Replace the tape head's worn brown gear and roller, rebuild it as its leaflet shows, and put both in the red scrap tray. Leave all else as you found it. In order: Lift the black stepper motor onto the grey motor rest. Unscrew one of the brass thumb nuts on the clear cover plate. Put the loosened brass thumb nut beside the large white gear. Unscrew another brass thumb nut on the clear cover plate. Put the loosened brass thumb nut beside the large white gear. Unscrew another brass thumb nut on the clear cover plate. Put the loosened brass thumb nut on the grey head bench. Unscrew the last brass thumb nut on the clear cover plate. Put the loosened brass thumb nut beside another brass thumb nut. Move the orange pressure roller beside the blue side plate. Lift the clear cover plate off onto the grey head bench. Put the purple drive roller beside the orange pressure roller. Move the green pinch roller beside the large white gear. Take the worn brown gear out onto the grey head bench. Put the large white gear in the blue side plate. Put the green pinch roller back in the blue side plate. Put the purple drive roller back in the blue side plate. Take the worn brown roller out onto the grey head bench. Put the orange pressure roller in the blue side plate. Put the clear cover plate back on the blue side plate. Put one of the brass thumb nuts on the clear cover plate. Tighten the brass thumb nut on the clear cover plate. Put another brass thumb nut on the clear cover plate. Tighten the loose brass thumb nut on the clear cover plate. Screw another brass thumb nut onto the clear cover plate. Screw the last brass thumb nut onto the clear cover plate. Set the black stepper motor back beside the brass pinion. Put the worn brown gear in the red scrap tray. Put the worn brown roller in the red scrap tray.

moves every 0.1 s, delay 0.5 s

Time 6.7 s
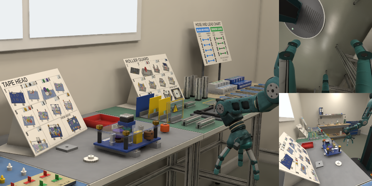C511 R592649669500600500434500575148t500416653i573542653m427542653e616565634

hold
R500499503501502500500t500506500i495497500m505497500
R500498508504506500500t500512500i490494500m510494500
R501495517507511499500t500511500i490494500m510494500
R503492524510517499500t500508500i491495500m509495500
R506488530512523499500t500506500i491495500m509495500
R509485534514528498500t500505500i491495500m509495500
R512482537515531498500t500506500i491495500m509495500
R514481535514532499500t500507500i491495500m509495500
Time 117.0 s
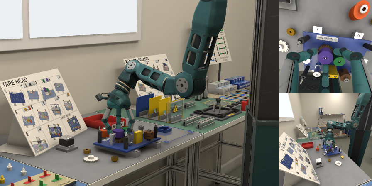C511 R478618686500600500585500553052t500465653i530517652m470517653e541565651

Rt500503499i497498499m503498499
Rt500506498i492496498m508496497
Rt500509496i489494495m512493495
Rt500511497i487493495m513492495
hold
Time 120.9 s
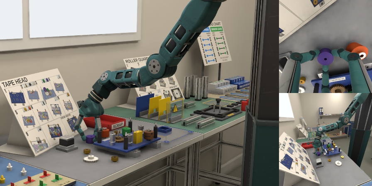C511 R450630704500600500599500514038t500472652i524514652m476514652e517551668

Rt500495500m495503500
hold
hold
Rt500499500
hold
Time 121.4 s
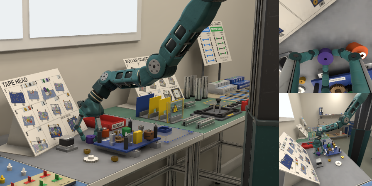C511 R450630704500600500599500514044t500469652i526515652m474515652e517551668

hold
R500491500t500504500i497498500m504498500
R501480500
R504470498t500504500m504498500
R509464497500501500500t500501500
R519463493500506500500t500505498i494497498m506497498
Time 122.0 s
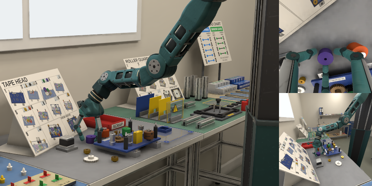C511 R450630704500600500599500514054t500464652i530518652m470518652e517551668

R529466490500512500500t500501500i500500501m501500500
R540472486499515499500t500504499i496498499m505497499
R546478484499517499500t500499501i501501501m498501501
R547483484500517499500t500502500i496498499m503498499
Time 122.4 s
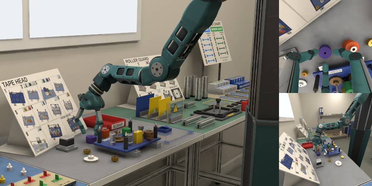C511 R451621704500600500599500514046t500469652i528516652m473515652e519553666

R544487485500516499500t500498501i501501501m497502501
R536496488499514499500
R526506490499511499500
R517517494500506499500
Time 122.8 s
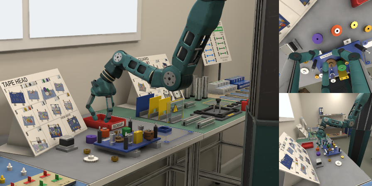C511 R465608700499600500600501497039t500472651i525514651m477513651e530560658

R511524497
R506527498
R502525499500500500500
R500520500
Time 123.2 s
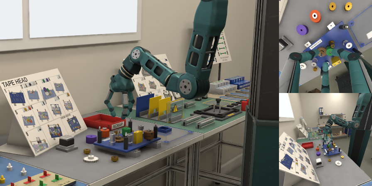C511 R482604695499600500597501476042t500470652i525514652m475514652e544565648

R500513500
R500506500
hold
hold
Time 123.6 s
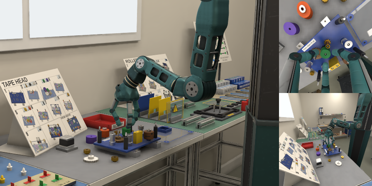C511 R486613694500600500596500473043t500470652i525515652m474515652e549566643

hold
Rt500505500i495497500m504497500
Rt500511500i491495500m509495500
Rt500502499i497498499m503498499
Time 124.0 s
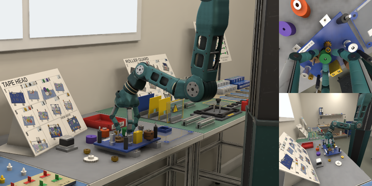C511 R486618694500600500596500473043t500470652i525515652m474515652e549566643

Rt500506498i492495497m508495497
Rt500509496i488493494m512493494
Rt500511496i487492494m513492494
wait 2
R500491500
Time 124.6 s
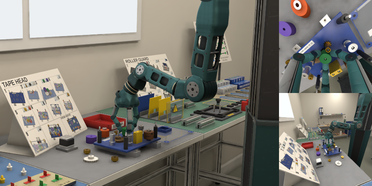C511 R486618694500600500596500473031t500476653i520512653m479512653e549566643

R500480500
R500469500
R499463499
R494460496
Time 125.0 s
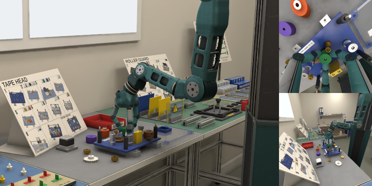C511 R486618694500600500596500473028t500478652i519511652m480511652e550566643

R486465490500498500500
R474480482500494500500
R465496475499490499500
R459508471499489499500
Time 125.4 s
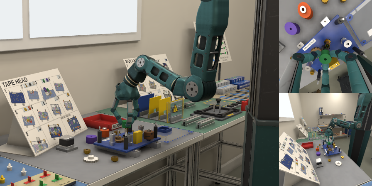C511 R486609694500600500596500473028t500478652i519511652m480511652e549566643

R458513470500489500500
R458515470500489501500
R458515470499489501500
R458515470499490501500
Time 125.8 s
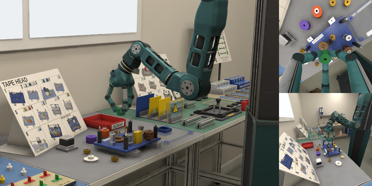C511 R478597688500600501598500478028t500478652i519511652m480511652e544566646

R459516470500490501500
R464517474500491501500
R469517478500491501500
R477518484500493501500
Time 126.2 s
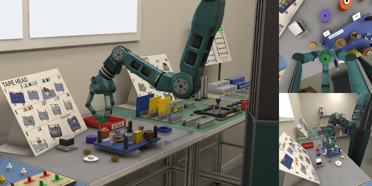C511 R461603675501600500600499494028t500478652i519511652m480511652e537564646

R485518489500496501500
R491520493499498501500
R493520495
R496521498
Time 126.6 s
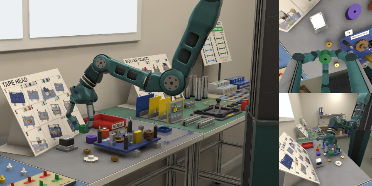C511 R446610662501600500600499508028t500478652i519511652m480511652e527562646

R498521499
R499522500
R499521500
R500516500
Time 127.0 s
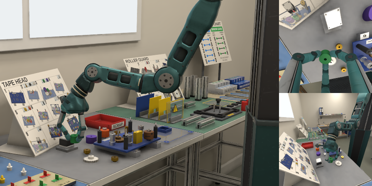C511 R440618658500600500599500514028t500478652i519511652m480511652e522560645

R501511500
hold
R500502500
hold
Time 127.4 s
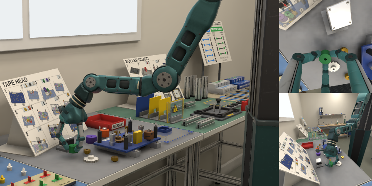C511 R439627657500600500599500514028t500478652i519511652m480511652e520559645

hold
Rt500507497i491495496m510495496
Rt500502499i497498499m503498499
Rt500499500i501500500m499500500
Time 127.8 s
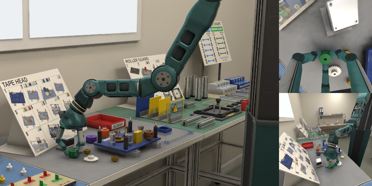C511 R439631657500600500599500514028t500478652i519511652m480511652e519558645

Rt500499500m499501500
Rt500498500i501501500m499501500
Rt500498500i502501500m498501500
Rt500495500i505503500m496503500
Ri505503500
Rt500496500m497502500
Rt500498501
Ri501501501
hold
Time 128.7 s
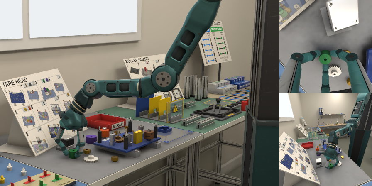C511 R439631657500600500599500514033t500475652i521512652m478513652e519558645

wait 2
R500490500t500506500i495497500m503498501
R501479500
R502468501t500506500i495497500m504498501
R505461504t500504500i496498500m505497500
R513460510500498500500t500503499i496498498m504497498
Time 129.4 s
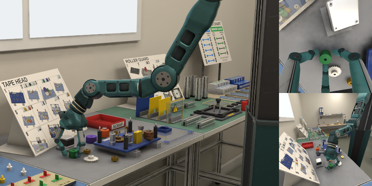C511 R439631657500600500599500514044t500469653i527515653m474515652e519558645

R524464516500496499500t500507497i491495496m509495496
R534472523500494499500t500501500i499500500m501499500
R541479528500494499500
R545484531500493499500
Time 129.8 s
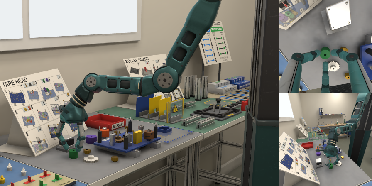C511 R439623657500600500599500514034t500475653i522513653m477513653e521559645

R546486531500493499500
R544487530500493499500t500499500
R541490528500494499500
R534500524500494499500
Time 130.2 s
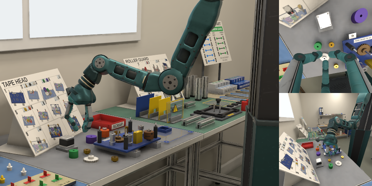C511 R448608664499600500598501519021t500481651i516509651m484509651e527562646

R527510519500495499500
R517520512
R509526507
R504529503
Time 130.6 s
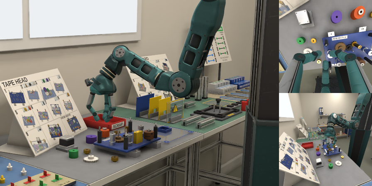C511 R466601677499600500596501528026t500479652i519511652m481511652e537564649

R501529501
R500528500
R500526499
R501520499
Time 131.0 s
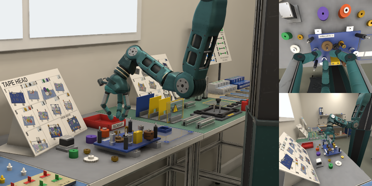C511 R477604686500600500594500534027t500478652i519511652m481511652e541565649

R501513500
R500506500
hold
hold
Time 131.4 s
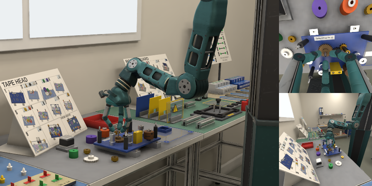C511 R478617686500600500594500534027t500478652i519511652m481511652e543565648

hold
hold
Rt500502500i498499500m502499500
Rt500505500i496498500m504498500
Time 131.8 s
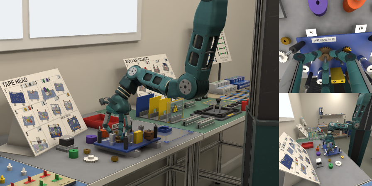C511 R478623686500600500594500534027t500478652i519511652m481511652e543565648

hold
Rt500505500i496498500m504498500
Rt500499500i499500500m502499500
Rt500503499i496498498m504498498
Rt500506497i492495496m508495496
Rt500509496i489494494m511494494
hold
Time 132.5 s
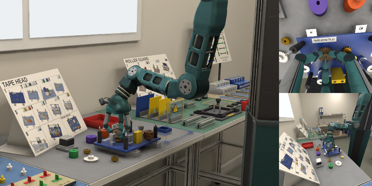C511 R478623686500600500594500534020t500482652i516509652m484509652e543565648

hold
R500491500
R500480500
R500468501
R500461501
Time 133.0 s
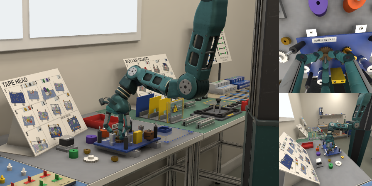C511 R478623686500600500594500534017t500483652i515509652m485508652e543565648

R501457502
R502457505
R505466515499504500500
R509477526499509500500
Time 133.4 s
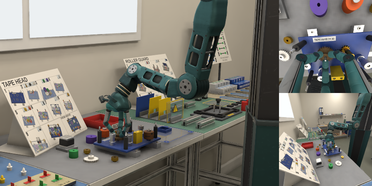C511 R478619686500600500594500534017t500483652i515508652m486508652e543565648

R514492537500514499500
R517503544500517499500
R518509549500519500500
R519511550500519500500
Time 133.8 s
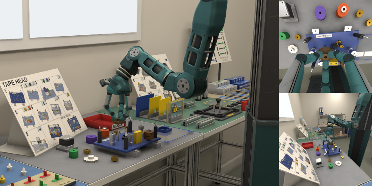C511 R478602687500600501594500534017t500483652i515508652m486508652e541565650

R519511551501519500500
R519511551501518500500
R519511551501518500500
R519512550501518500500
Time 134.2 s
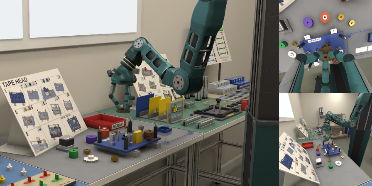C511 R483597702500600500599500517017t500483652i515508652m486508652e539563657

R519512548501518500500
R517512544501517500500
R513513535501515499500
R509515525501512499500
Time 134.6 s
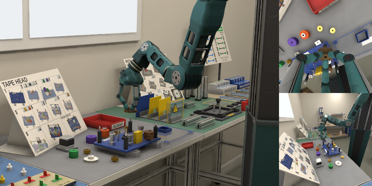C511 R490602723500600499599500489017t500483652i515508652m486508652e539560666

R506517516501507500500
R504518511501503500500
R502519508501501500500
R501521506
